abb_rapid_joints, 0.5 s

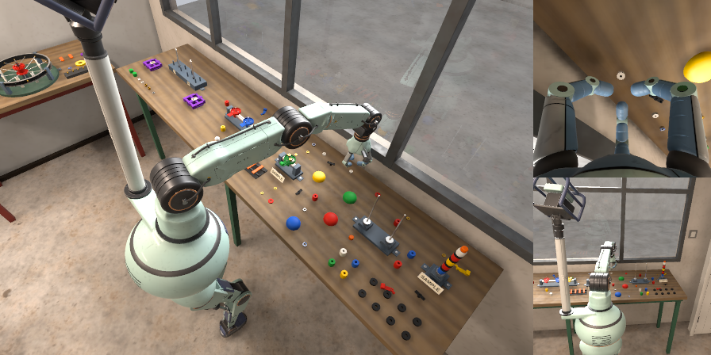R joints 11 71 34 1 68 -127, 684 -133 59, 1 0 -100, -43 90 -1, 28, tips 0 -22 132, 19 11 133, -19 11 133. Torso joints 301. Base. Camera -179 -569 1021, 42 49 -76, 76 -65 0
MoveAbsJ [10.8,70.6,34.4,1.3,68.2,-127.0], vmax, fine, tool0;
g_MoveTo 27.5;
Set_thumb [0.0,-21.9,132.4];
Set_index [19.0,11.0,132.6];
Set_middle [-18.7,10.6,133.0];
Set_torso [300.7];
Set_base [0.0,0.0,0.0];

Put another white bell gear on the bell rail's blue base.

MoveAbsJ [10.7,76.7,28.9,1.3,67.6,-126.9], vmax, fine, tool0;
g_MoveTo 27.3;
Set_index [18.9,10.5,132.5];
Set_middle [-18.7,10.8,132.9];
Set_base [0.0,0.2,0.0];
